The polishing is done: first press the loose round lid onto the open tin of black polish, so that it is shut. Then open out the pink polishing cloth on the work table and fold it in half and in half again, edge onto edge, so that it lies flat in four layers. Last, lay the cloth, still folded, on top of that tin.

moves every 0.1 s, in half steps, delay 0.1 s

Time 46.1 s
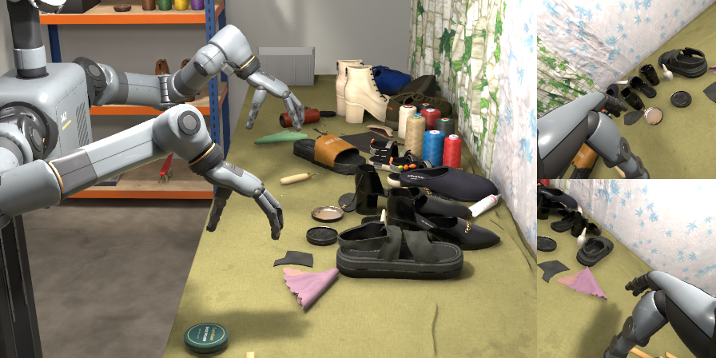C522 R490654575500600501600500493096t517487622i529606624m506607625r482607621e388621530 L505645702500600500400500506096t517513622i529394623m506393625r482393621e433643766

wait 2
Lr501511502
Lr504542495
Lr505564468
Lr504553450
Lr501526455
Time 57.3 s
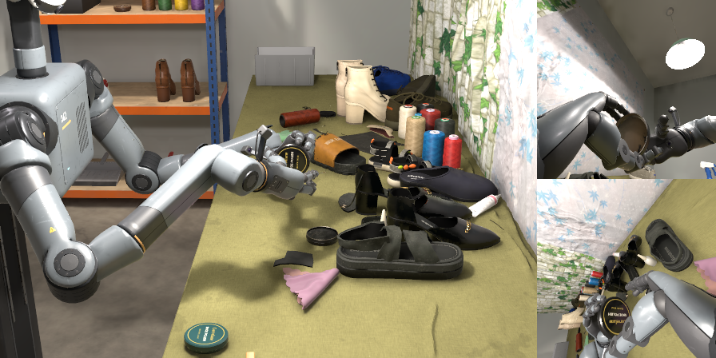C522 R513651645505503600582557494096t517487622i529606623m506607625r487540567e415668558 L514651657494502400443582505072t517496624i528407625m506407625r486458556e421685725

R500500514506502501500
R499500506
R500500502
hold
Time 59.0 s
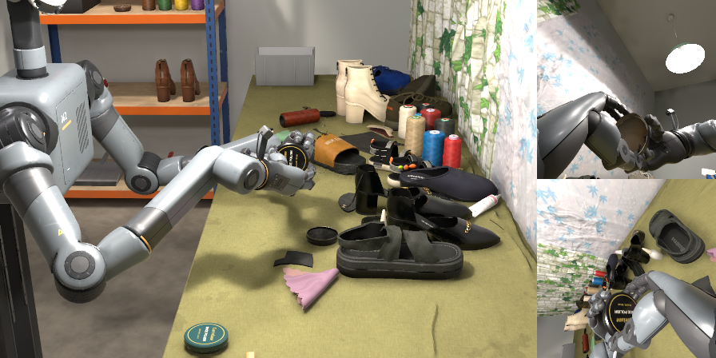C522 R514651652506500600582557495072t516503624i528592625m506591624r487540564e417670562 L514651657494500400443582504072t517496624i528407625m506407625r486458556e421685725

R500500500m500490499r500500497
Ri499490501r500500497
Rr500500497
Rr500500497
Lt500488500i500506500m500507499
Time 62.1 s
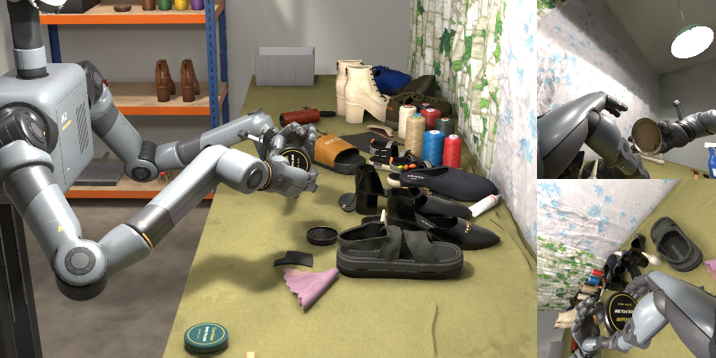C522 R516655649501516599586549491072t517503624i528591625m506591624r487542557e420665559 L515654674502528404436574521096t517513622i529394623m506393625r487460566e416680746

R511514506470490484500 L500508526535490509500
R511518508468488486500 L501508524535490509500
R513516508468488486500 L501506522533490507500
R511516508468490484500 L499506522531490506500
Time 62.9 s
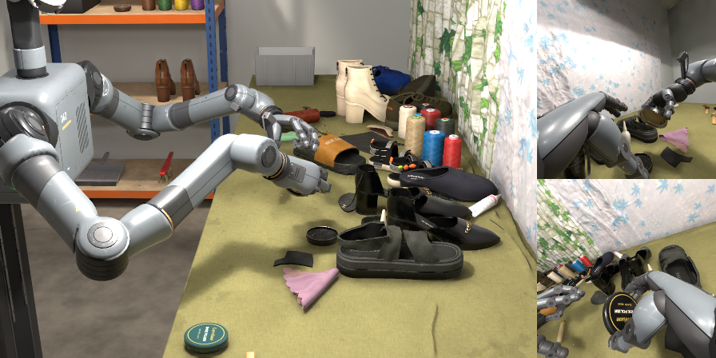C522 R520663651495557582596525489072t517503624i528591625m506591624r487542557e430655561 L515659685508571430423550541096t517513622i529394623m506393625r487460566e416659769

R511516510468490484500 L501510520533490507500
R511518510470488486500 L499508520533492507500
R509518509472488486500 L501508520533490509500
R509516507472490484500 L501510522535490509500
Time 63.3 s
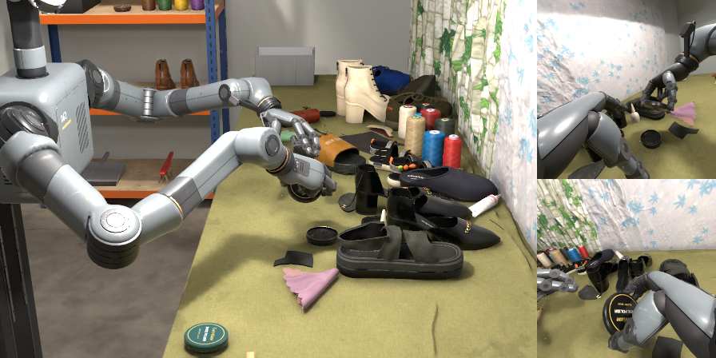C522 R523667653496576565599511494072t517503624i528591625m506591624r487542557e435651563 L515662690508586450418534545096t517513622i529394623m506393625r487460566e419650772

R509516509470490484500 L501510522535490509500
R509518509468490486500 L501510522535490509500
R509520509468490486500 L501510520535488509500
R509520511470490484500 L501510520533490509500
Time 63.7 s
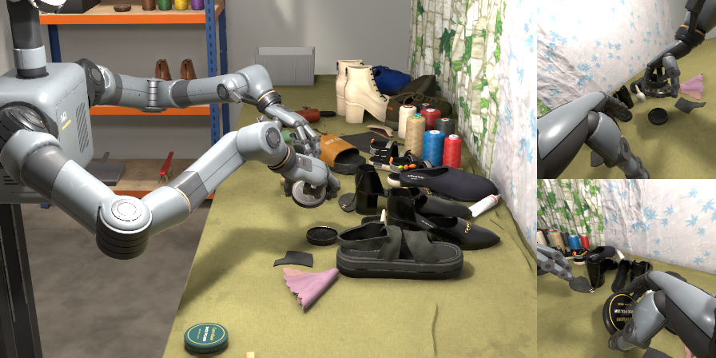C522 R525672654501589545600498501072t517503624i528591625m506591624r487542557e439648567 L515664696505597475412516545096t517513622i529394623m506393625r487460566e423644772

R509518509470490484500 L502510518529492506500
R509518509470490486500 L502510514525492505500
R509520509470488486500 L501506510518494504500
R509520509470488484500 L499504506512498504500
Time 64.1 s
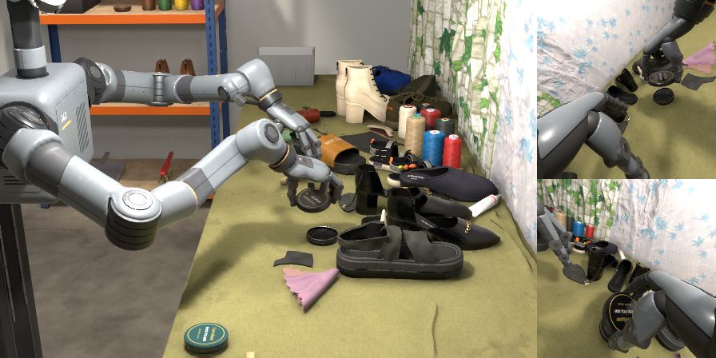C522 R527677655509597524599488510072t517503624i528591625m506591624r487542557e442646571 L516667700501600496409502540096t517513622i529394623m506393625r487460566e428641771

R509526509474490486500t503519500i499491500r500501499
R511530508479494489500e510496517 L500500500502500500500
R511534506485496492500
R512534502493498495500
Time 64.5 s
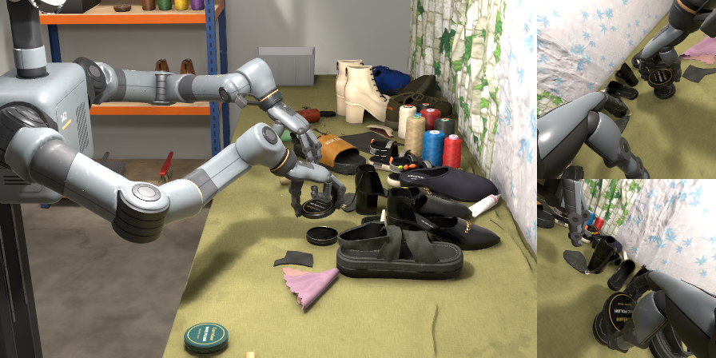C522 R530683657517598506596482520072t518503624i528591625m506591624r486543556e444646575 L516667701500600500408500540096t517513622i529394623m506393625r487460566e429640770

R508528499498498498500
R504518501
R502508500500500500500
R500502500t500519500
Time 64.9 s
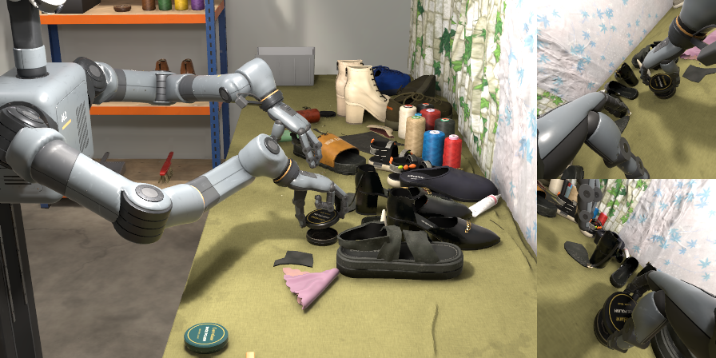C522 R532688657519598504596481521072t518503624i528591625m506591624r486543556e444647576 L516667701500600500408500540096t517513622i529394623m506393625r487460566e429640770

hold
hold
R498504498
R496510497
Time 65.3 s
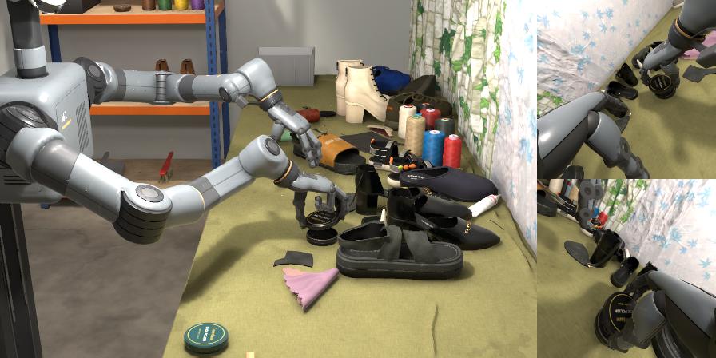C522 R532688656519598504596481521072t517503624i528591625m506591624r486543556e444648576 L516667701500600500408500540096t517513622i529394623m506393625r487460566e429640770

R494514497
R495516495500500498500
R495514495
R496514497
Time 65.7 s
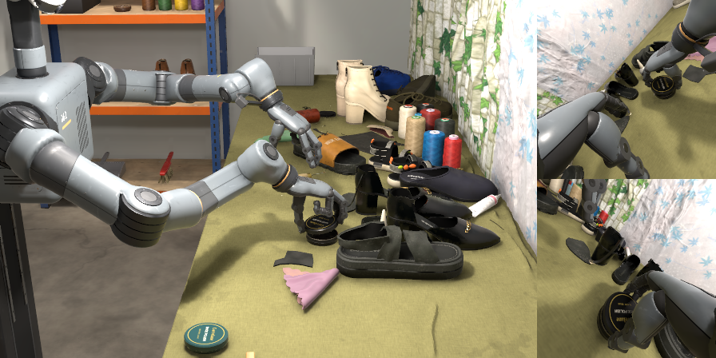C522 R531692656519598504596480521072t517503624i528591625m506591624r486543556e442650575 L516667701500600500408500540096t517513622i529394623m506393625r487460566e429640770

R498512500498500500500
R500508500
R502506500
R502504500
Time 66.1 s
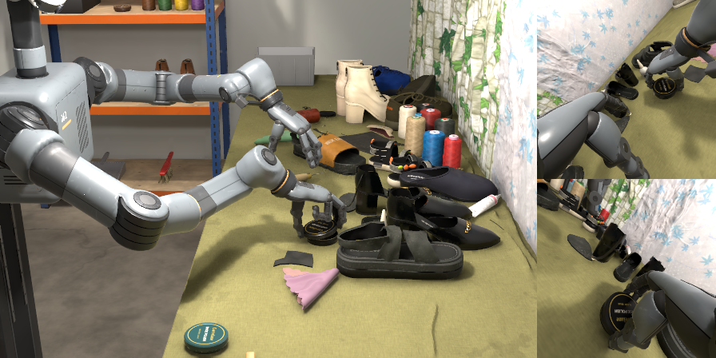C522 R530694655520598503596480521072t517503624i528591625m506591624r486543556e442650576 L516667701500600500408500540096t517513622i529394623m506393625r487460566e429640770

R504502501
R506500501500500502500
R506500503499500504500
R504502503499500504500
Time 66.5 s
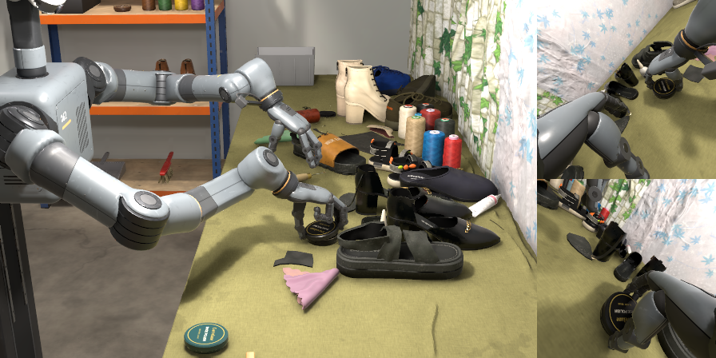C522 R531694656519598503596481521072t517503624i528591625m506591624r486543556e443650577 L516667701500600500408500540096t517513622i529394623m506393625r487460566e429640770

R504502501499500506500
R506502501499500510500
R506502501496500512500
R504502501496500512500
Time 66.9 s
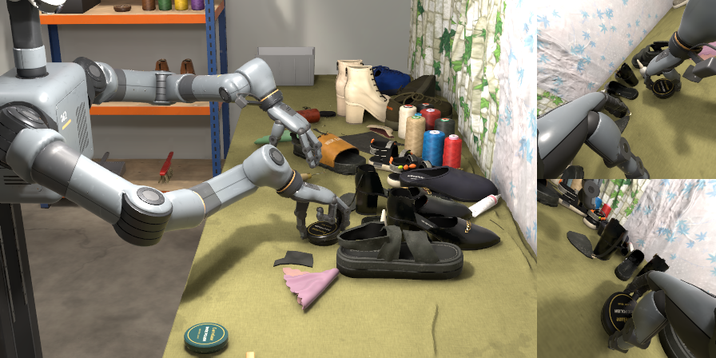C522 R532695656513599502597487522072t517503624i528591625m506591624r486543556e445648579 L516667701500600500408500540096t517513622i529394623m506393625r487460566e429640770

R504502501499500510500
R504502501499500508500
R502502500497500508500 L500500500
R502502500497500508500
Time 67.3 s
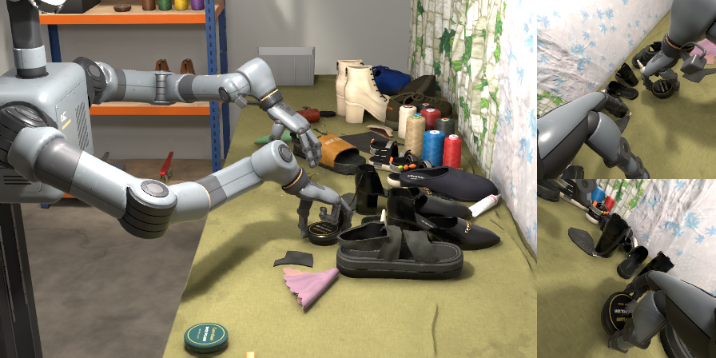C522 R533695656506600501597494522072t517503624i528591625m506591624r486543556e446646582 L516667701500600500408500540096t517513622i529394623m506393625r487460566e429640770

R504504501499500506500
R504504501499500504500
hold
R502506500500500502500
